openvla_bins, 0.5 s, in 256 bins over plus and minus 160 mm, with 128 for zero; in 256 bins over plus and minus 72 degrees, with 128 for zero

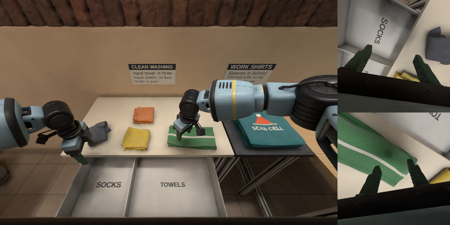R 71 102 607, -3 66 75, -75 48 -46, 55. L -338 160 536, 0 73 68, -20 -67 72, 87. Base. Head 0 44. Camera 1411, 0 -72 -69

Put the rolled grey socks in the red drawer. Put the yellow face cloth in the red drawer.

24 128 145 121 150 181 126 102 76 183 129 110 110 255 128 128 128 128 128
